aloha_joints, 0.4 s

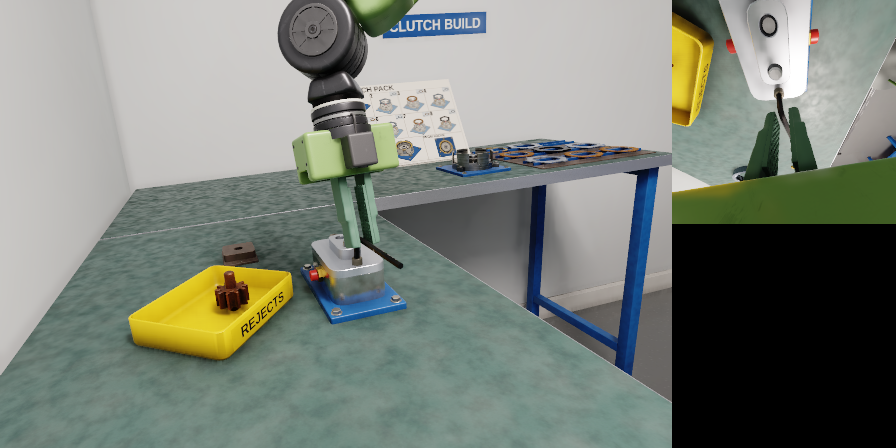R joints -2 44 88 16 57 51, 912 79 79, -13 22 -97, -86 -51 0, 14. Torso joints 595. Base. Camera 886 571 260, 11 -95 -29, -99 -9 -8
[-0.029, 0.760, 1.538, 0.273, 0.989, 0.898, 0.14, 0.595, 0.000, 0.000, 0.000]

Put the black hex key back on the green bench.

[-0.029, 0.760, 1.538, 0.273, 0.989, 0.899, 0.00, 0.595, 0.000, 0.000, 0.000]
